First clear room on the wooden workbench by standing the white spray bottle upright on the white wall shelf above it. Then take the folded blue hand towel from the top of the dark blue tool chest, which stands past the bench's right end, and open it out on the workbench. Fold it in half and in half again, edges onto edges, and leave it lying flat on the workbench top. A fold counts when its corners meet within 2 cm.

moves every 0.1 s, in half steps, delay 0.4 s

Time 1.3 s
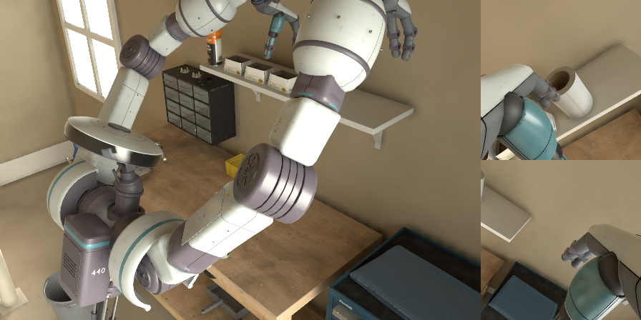C530 R579589504500600500573500568119t521486652i530630654m506630655e517617423 L534619621500600500426500432119t521514652i530370654m506370654e420625627

hold
L490506498497502497500t500499500
L475516497495506491500t500494502i500504501m500502500
L451532496490510485500t500499500i500501500
L429544495485514479500t500499500i500501500m500503500
L415552494481518474500
L411554492482520471500m500501500
L413556491480520472500
L416556488480520472500e379596564
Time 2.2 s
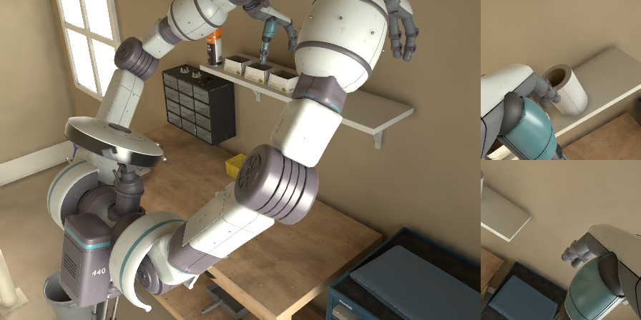C530 R580589504500600500573500568119t521486652i530630654m506630655e517617423 L529623619507600495423502436118t522510653i530373654m506372654e413628633

L419558489480520472500e379602554
L417558487480520472500e377604542
L414558490479520474500e376606531
L416558491479520474500
L416560491480520472500
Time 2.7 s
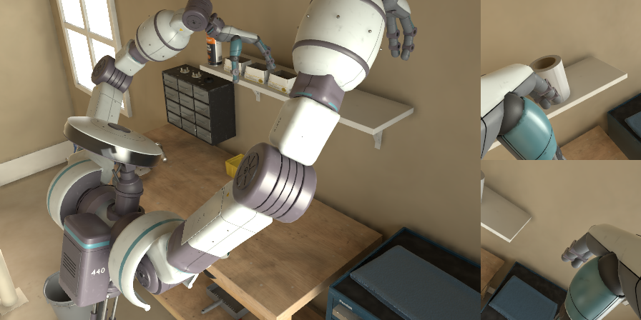C530 R579589505500600500573500568119t521486652i530630654m506630655e517617423 L508637617529593478416514448118t522511652i530373654m506373654e384649653

L417560490480520472500
L428552491483518475500
L445540493486514483500
L469524494491510489500
hold
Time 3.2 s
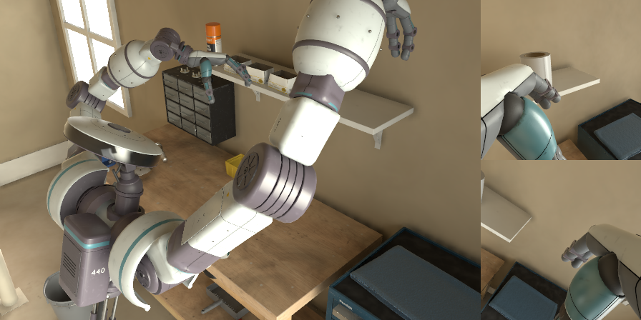C530 R579588505500600500573500568119t521486652i530630654m506630655e517617423 L488651613545579459413528459118t522511652i530373654m506373654e353675661

R504502499 L502504499
hold
hold
L498498501
hold
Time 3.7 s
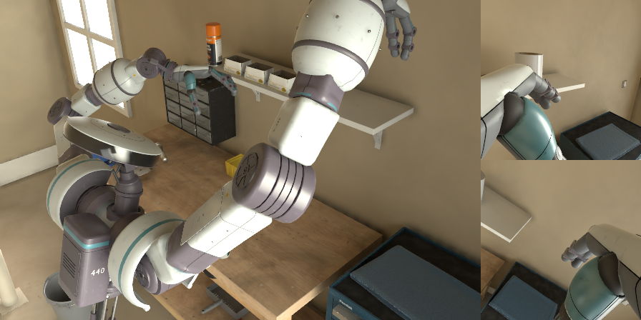C530 R579588504500600500573500568119t521486652i530630654m506630655e517617423 L478657611550570449414535464118t522511652i530373654m506373654e334690657

L499500498497500500500
L500500497494500499500
L501500494493502501500
L501498494492502499500
L499498493489502499500
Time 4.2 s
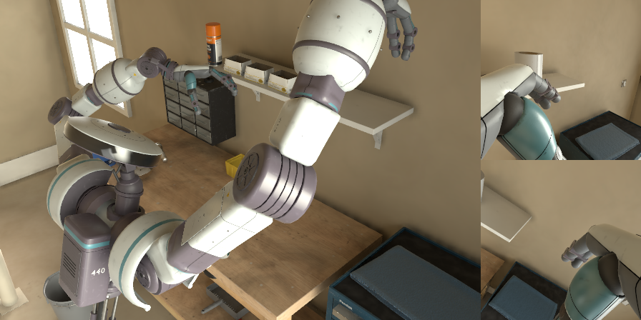C530 R579588504500600500573500568119t521486652i530630654m506630655e517617423 L478657611549570448413534464118t522511652i530373654m506373654e334690657

L498498491486502499500
L497496490482504499500
L497496490479504499500
L498496488479504499500
L498494488476504499500
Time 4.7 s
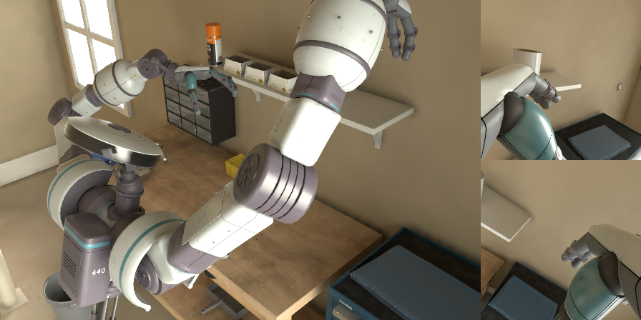C530 R579589504500600500573500568119t521486652i530630654m506630655e517617423 L478657609549565441413531462118t522511652i530373654m506373654e334691657

L497492487473504499500e497514500
L497492490472504500500e498518501
L495490491469504500500e500518500
L495486494466504499500e494522499
L495486494464504500500
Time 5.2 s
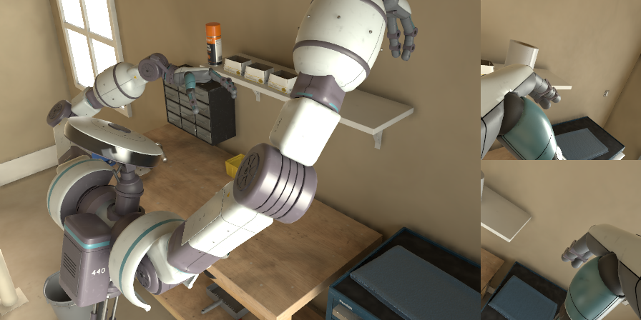C530 R579589504500600500573500568119t521486652i530630654m506630655e517617423 L477655606547551428412524459118t522511652i530373654m506373654e332694657

L493486495462504500500
L493482498459504500500
L494482502457504501500e493522498
L495480507456504502500e494524499
L494480512453504502500e493524498
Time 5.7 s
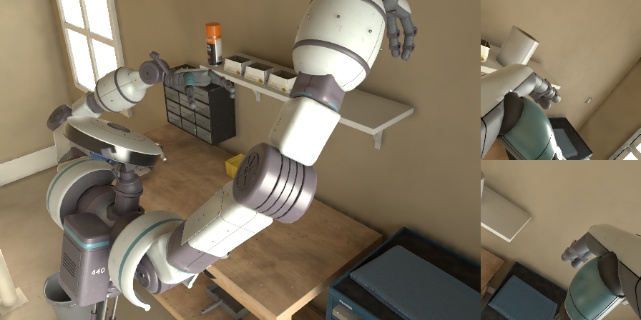C530 R579588504500600500573500568119t521486652i530630654m506630655e517617423 L476651604544531416410512457118t522511652i530373654m506373654e332698657

L493478516450504502500e488520494
L494478521450504502500e488520494
L493480526448502503500e489520493
L495482532447502504500e487520493
L496486539445502506500e487522493
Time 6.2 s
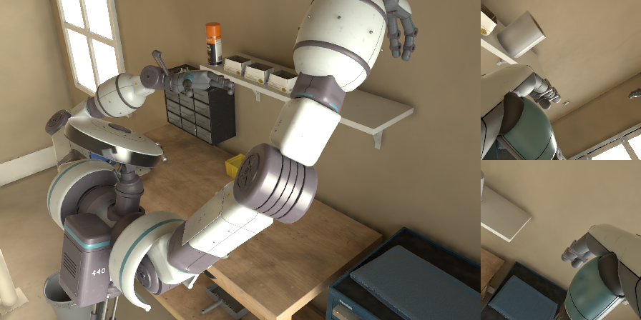C530 R579589504500600500573500568119t521486652i530630654m506630655e517617423 L475644605542498409409494459118t522511652i530373654m506373654e329702656

L498486545443500505500e485518491
L500490551443500505500e485516491
L498494555441500507500e485518491
L499500560441500507500
L500508564439500508500
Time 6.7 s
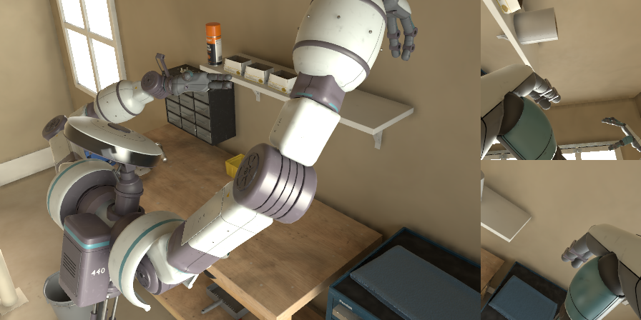C530 R579589504500600500573500568119t521486652i530630654m506630655e517617423 L473638613541459418409473468118t522511652i530373654m506373654e326707655

L501510568439498508500
L503518570438498509500
L504526572436498510500
L504536572436496510500
L504544574438496512500
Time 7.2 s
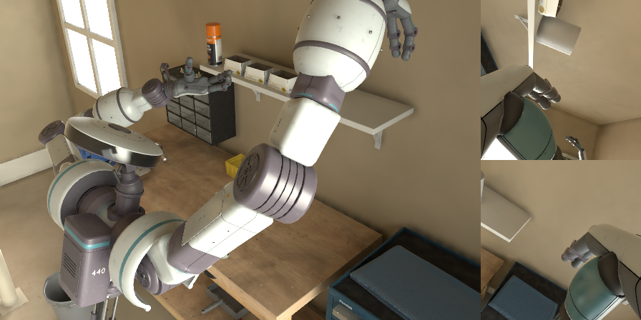C530 R579588504500600500573500568119t521486652i530630654m506630655e517617423 L474636630545427449412455487118t522511652i530373654m506373654e322712653

L504554574436496513500
L502558573436496513500
L503568567436494513500
L502576563436494513500
L500582557437492515500e483500488
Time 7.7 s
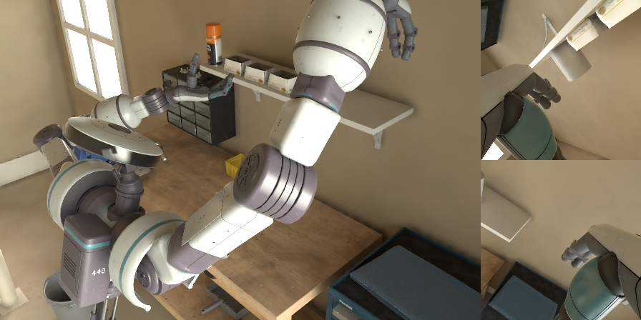C530 R579589504500600500573500568119t521486652i530630654m506630655e517617423 L475646652555417499418445515118t522511652i530373654m506373654e316714649

L497588551437492515500e483498488
L497594544437492517500e484498490
L496600539437492517500
L491602533437492517500e487492490
L487602528436490516500e487490490
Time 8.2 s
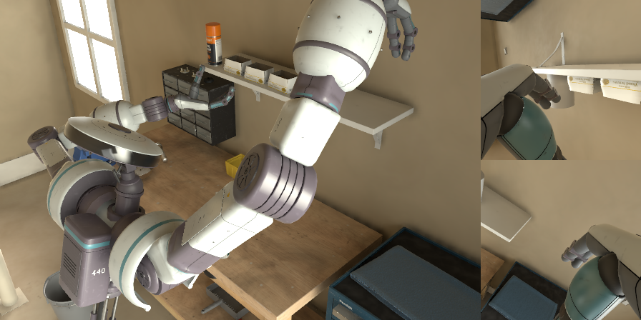C530 R579588504500600500573500568119t521486652i530630654m506630655e517617423 L476666670563437545423451540118t522511652i530373654m506373654e312715646

L486602524432490514500e485492491
L482596522426488511500e495492494
L478596523419486509500e489496493
L473592524411482505500e493500495
L472578525406480501500e493502495
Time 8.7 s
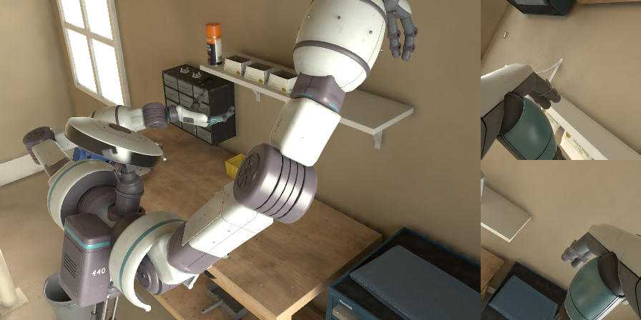C530 R579589504500600500573500568119t521486652i530630654m506630655e517617423 L474691678565475572425465556118t522511652i530373654m506373654e309714644

L471568521401478498500e497506497
L470554511400476494500e493506495
L473548501401476492500e497508497
L477536493405478494500e495508497
L479528486411480495500e493506495
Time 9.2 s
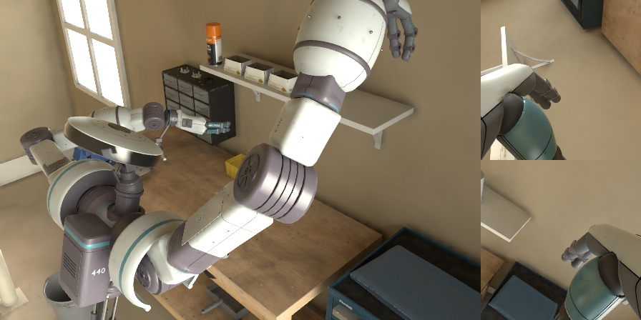C530 R579589504500600500573500568119t521486652i530630654m506630655e517617423 L468716684554536576418506556118t522511652i530373654m506373654e307713643

L478528476416482498500e496506495
L479520471422484499500e492502493
L482512465429488501500e493502495
L480514462433490503500e492504493
L484506461438492503500e492506493
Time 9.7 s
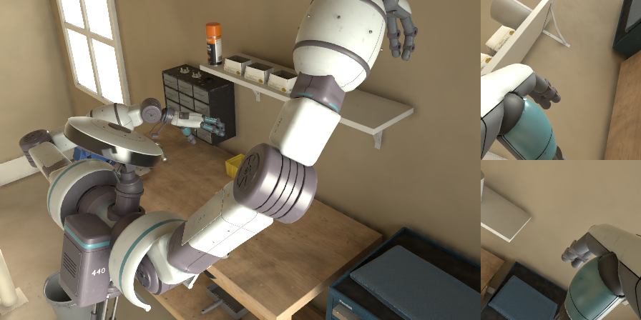C530 R579589504500600500573500568119t521486652i530630654m506630655e517617423 L460730680545585528411543513118t522511652i530373654m506373654e306716641

L484502464441494504500e493498495
L484500464444496504500e495498497
L484494467447496504500e493500495
L486488467451496503500e496500495
L486488470454498504500e497500497
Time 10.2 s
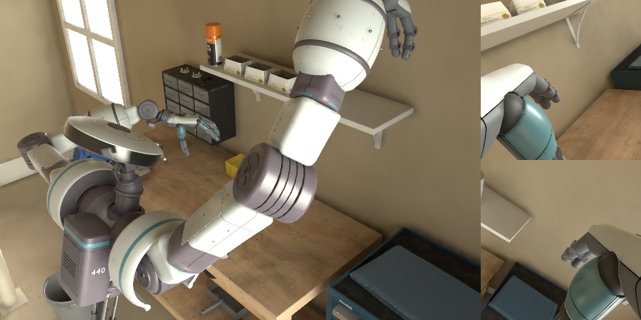C530 R579589504500600500573500568119t521486652i530630654m506630655e517617423 L456732669542589481410538480118t522511652i530373654m506373654e304717640

L486488473457498504500e493500495
L485488479460498504500e493498495
L486484480464500503500
L488482482467500504500
L489484483470500504500
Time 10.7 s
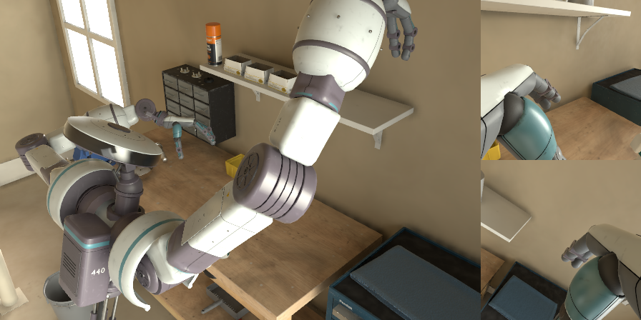C530 R579589504500600500573500568119t521486652i530630654m506630655e517617423 L452729660540575447410523464118t522511652i530373654m506373654e303718639

L490486488474500503500e495496497
L491486489477500503500
L492488491480500504500
L494488492483502501500
L495492494487502500500
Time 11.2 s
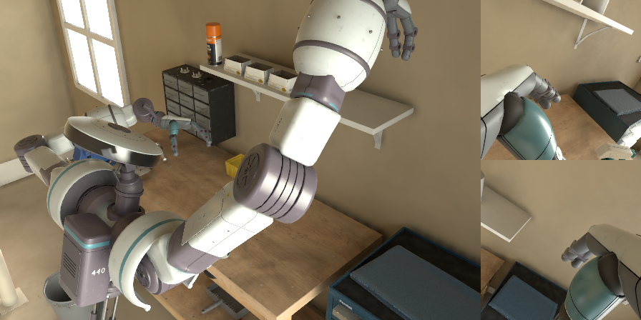C530 R579589504500600500573500568119t521486652i530630654m506630655e517617423 L448724654538558428409509458118t522511652i530373654m506373654e302719638

L496494495490500500500
L497496497493500501500
L499496498496500501500
hold
L500500500
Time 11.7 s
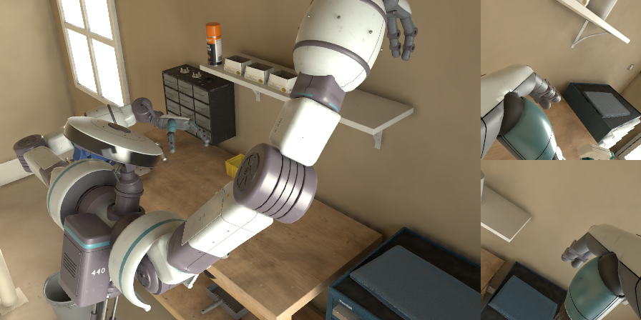C530 R579589504500600500573500568119t521486652i530630654m506630655e517617423 L447721652537549421409502458118t522511652i530373654m506373654e302719637

hold
hold
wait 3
Le503514500
Le506526501
Le506530501
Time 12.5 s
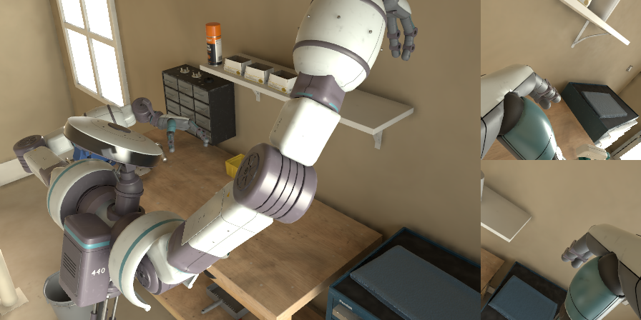C530 R579589504500600500573500568119t521486652i530630654m506630655e517617423 L447720652537547420409500458118t522511652i530373654m506373654e301719637

Le506526501
Le508530501
Le511534501
Le510536500
Le513540500
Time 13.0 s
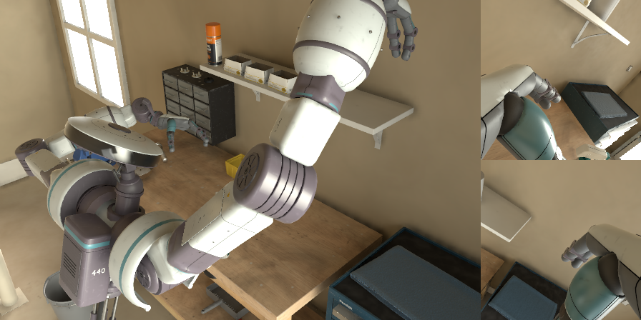C530 R579589504500600500573500568119t521486652i530630654m506630655e517617423 L447721652537547420409500458118t522511652i530373654m506373654e303724637

Le517542502
Le516546500
Le518548501
Le520548499
L503502500t500496501i500505501m500503500e526550500
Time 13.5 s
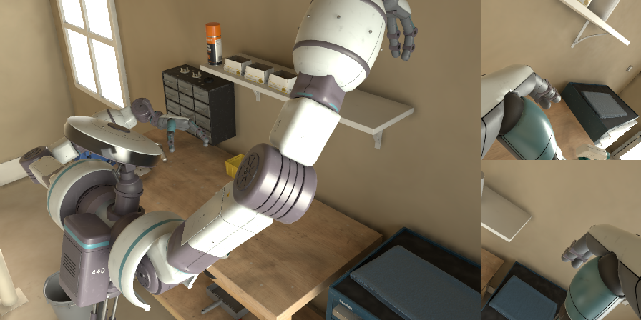C530 R579588504500600500573500568119t521486652i530630654m506630655e517617423 L447720652537547420409500458118t522511652i530373654m506373654e306733638

L508514501500502500500t500495501i500503501m500501500e527548501
L517534502500506500500t500491502i500505501m500502500e528534506
L531560506500512500500t500499500i500501500m500502500
L542578507501514502500t500498500i500501500m500501500
L550596508501516502500t500503499m500501500
